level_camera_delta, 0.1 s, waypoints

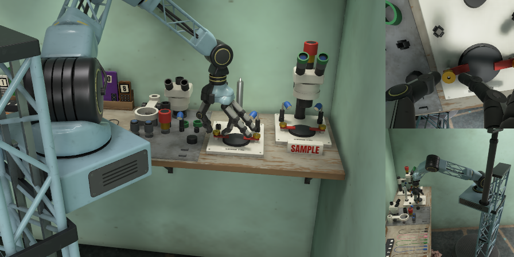R 84 662 1400, 0 100 0, 92 0 -39, 33, tips 0 -29 175, 30 125 157, 0 27 178, -30 125 157. Base. Camera 717, 0 43 90, 100 1 0

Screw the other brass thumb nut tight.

R500501500500478501501t500500500i500500500m500500500r500499500 B500500500
